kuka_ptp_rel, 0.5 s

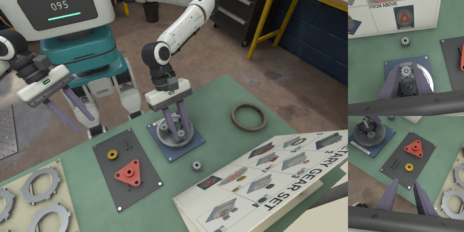R joints 61 30 -53 126 -124 101 44, 448 -56 119, 43 27 -86, 54 -84 0, 40. L joints 91 45 -96 104 -119 74 72, 578 216 62, 48 6 -87, 13 -99 0, 32. Torso joints 355. Camera 863 72 591, -55 23 -81, 41 91 -2

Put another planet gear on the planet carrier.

L: PTP_REL {A1 0.34, A2 -0.23, A3 -1.78, A4 -0.21, A5 -0.34, A6 -1.36, A7 0.77}
L: GRIP(0.0)
